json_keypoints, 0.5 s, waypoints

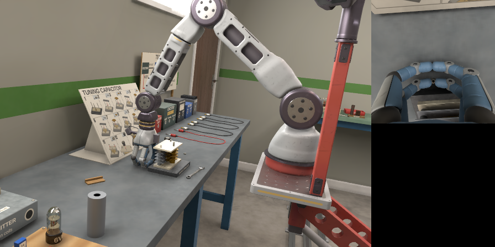R 765 10 -2, 1 0 -100, -7 -100 0, 0, tips 18 -8 131, 18 6 131, -18 11 131, -18 -11 131. Base. Camera 281 1070 442, 29 -93 -22, -94 -32 9
{"arm": {"points": [764.2, 10.4, 117.6, 765.9, 20.2, -2.4, 764.5, 0.3, -2.4], "thumb": [18.3, -7.7, 130.6], "index": [18.4, 5.9, 130.6], "middle": [-18.4, 10.9, 130.5], "ring": [-18.4, -11.0, 130.5]}, "base": [0.0, 0.0, 0.000]}

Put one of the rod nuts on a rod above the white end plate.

{"arm": {"points": [772.3, 10.4, 120.9, 773.9, 20.4, 0.9, 772.6, 0.0, 0.9], "thumb": [18.3, -5.9, 129.2], "index": [18.4, 3.3, 128.2], "middle": [-18.4, 6.7, 128.8], "ring": [-18.4, -6.8, 128.8]}, "base": [0.0, -0.1, 0.000]}
